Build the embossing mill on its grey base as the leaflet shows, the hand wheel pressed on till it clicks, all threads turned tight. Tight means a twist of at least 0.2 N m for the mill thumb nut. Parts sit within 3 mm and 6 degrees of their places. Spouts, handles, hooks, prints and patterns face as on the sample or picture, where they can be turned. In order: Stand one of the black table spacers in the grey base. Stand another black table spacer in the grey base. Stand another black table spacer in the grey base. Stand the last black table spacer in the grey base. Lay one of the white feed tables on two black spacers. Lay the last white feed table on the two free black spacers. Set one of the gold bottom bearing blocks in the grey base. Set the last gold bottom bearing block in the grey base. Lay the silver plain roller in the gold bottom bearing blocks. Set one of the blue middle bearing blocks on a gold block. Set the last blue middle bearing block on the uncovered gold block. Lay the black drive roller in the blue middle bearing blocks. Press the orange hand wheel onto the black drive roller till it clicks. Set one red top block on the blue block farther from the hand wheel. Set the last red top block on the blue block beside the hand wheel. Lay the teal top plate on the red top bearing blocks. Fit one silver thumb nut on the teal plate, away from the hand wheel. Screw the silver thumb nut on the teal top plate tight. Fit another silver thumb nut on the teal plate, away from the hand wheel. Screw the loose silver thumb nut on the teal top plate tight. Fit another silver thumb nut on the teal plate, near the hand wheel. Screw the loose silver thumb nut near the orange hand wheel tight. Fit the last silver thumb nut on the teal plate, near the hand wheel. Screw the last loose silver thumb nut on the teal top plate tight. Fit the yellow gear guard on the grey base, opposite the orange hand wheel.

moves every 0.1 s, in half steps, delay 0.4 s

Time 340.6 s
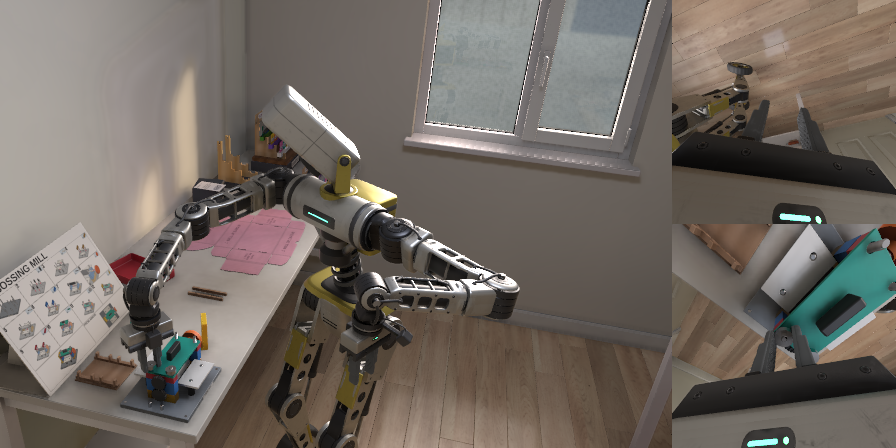C527 R403755533501600501587499550023e416688602 L527725499499600501430500429040e597681517

R498498502500492500500
R500498500500454500500
R500500500500414500500
R500502500500396500500e500494498
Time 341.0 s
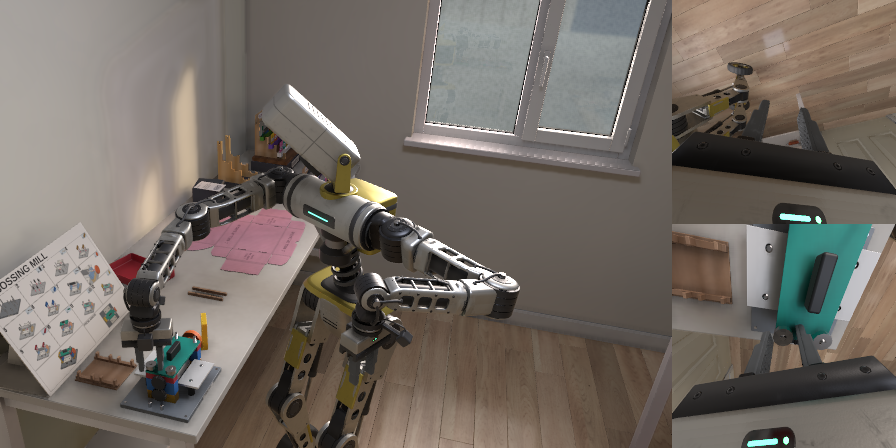C527 R403755532501600501599499514033e416689602 L527726499499600501430500429040e597681517

R500500500500392498500
R500498500500390498500
R500500500498392498500
R500502500498392498500
